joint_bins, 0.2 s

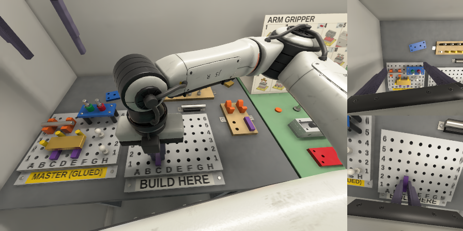R joints 92 14 -86 119 -86 93 -66, 295 -1 885, 0 0 -100, -14 -99 0, 15. L joints 125 21 -118 50 123 -101 24, 570 234 1087, 0 0 -100, 0 -100 0, 128. Torso joints 290. Base. Head -12 51. Camera 144 -16 1253, 61 -13 -78, -21 -98 0

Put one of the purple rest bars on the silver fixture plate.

128 128 128 128 128 128 128 60 128 128 128 128 128 128 128 255 128 128 128 128 128 128
